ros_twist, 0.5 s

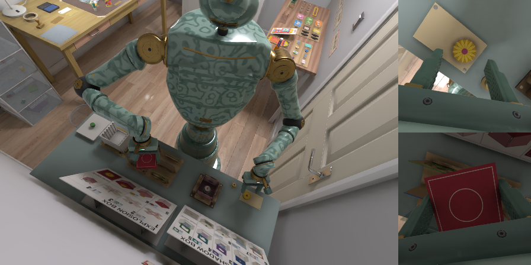R 355 -243 157, 24 5 -97, 15 -99 -2, 87. L 416 253 61, 31 2 -95, 6 -100 0, 60. Base. Camera 665 -71 963, -51 5 -86, -7 99 10

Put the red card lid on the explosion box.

right_twist: {linear: {x: 0.049, y: 0.192, z: 0.001}, angular: {x: 0.04, y: 0.05, z: 0.68}}
right_gripper: {position: 0.085}
left_twist: {linear: {x: 0.000, y: 0.000, z: 0.000}, angular: {x: 0.00, y: 0.00, z: 0.00}}
left_gripper: {position: 0.060}
cmd_vel: {linear: {x: 0.000, y: 0.000}, angular: {z: 0.000}}
